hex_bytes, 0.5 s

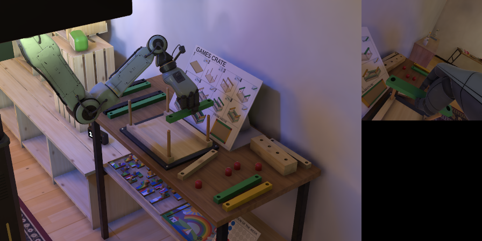R 36 1084 1863, 13 99 11, 60 1 -80, 9, tips 19 37 148, 21 76 150, 8 54 76, -13 52 67. Base. Camera 1289, 0 52 85, 100 0 0

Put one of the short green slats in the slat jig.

7668D2871802800820FFF800800800800800800800800800800800800800800800
